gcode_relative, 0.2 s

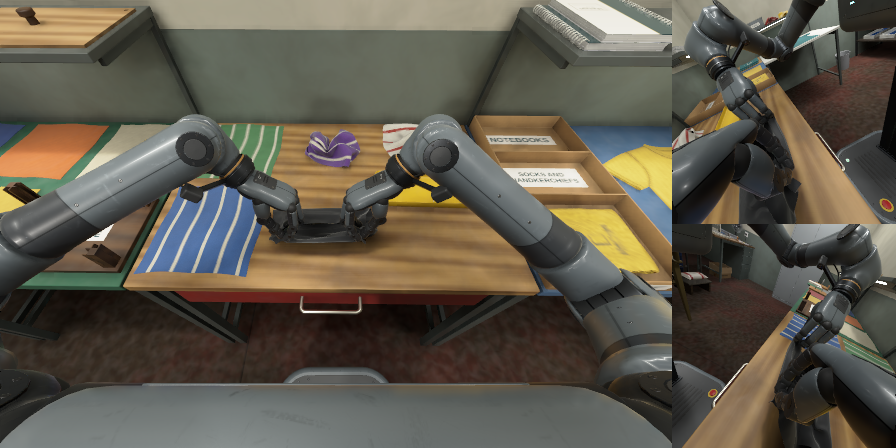R 408 -55 864, -22 1 -97, 3 100 0, 0, tips 17 44 121, 24 57 124, 6 56 124, -13 53 121. L 408 110 864, -22 0 -98, -3 100 1, 0, tips 17 -44 121, 24 -56 124, 6 -56 124, -13 -52 121. Base. Head 0 55. Camera 122 0 1305, 57 0 -82, 0 -100 0

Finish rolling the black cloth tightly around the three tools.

T1 G91 G1 X17.9 Y0.0 Z12.9 A-0.5 B4.4 C-0.4 S0.0
T2 G91 G1 X16.7 Y0.0 Z12.8 A0.0 B4.4 C1.0 S0.0
